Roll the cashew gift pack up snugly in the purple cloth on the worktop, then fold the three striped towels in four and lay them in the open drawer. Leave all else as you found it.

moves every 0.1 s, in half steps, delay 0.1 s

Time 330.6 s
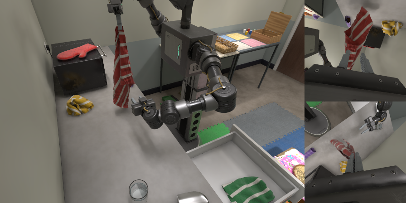C539 R465573492511591460505460409002e487538573 L483647445459518589409500458032e580615404

hold
hold
hold
hold
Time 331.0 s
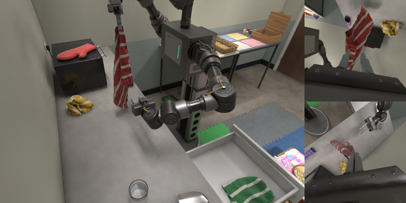C539 R465573492511591460505460409002e487538573 L483647445459518589409500458032e580615404

hold
R501500502500498500500
R501500502499494503500
R500500500498490505500
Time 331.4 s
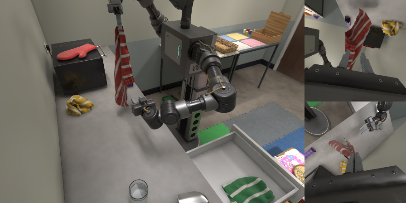C539 R465573492511591460506460409002e487538573 L483647445459518589409500458032e580615404

R500498500499486507500
R503498501498482510500
R503498501496480511500
R503498501497478513500
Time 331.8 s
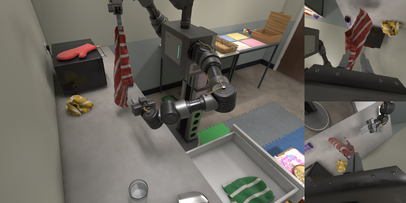C539 R465573492510591460518459411002e488537574 L483647445459518589409500458032e580615404

R501500502497476513500
R500500500497476513500
R500500500497476513500
R502498499497476513500
